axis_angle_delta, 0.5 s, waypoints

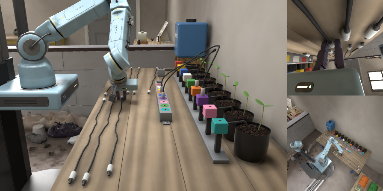R 424 -59 16, -2 47 -88, -100 -4 0, 16. Base. Camera 529 -1087 359, 0 95 -31, 100 0 -1

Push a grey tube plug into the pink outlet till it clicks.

position: 0.0 0.0 0.0; rotation: -0.10 0.10 -0.99 0.7; gripper: 0.0
base: 0.0 0.0 0.0
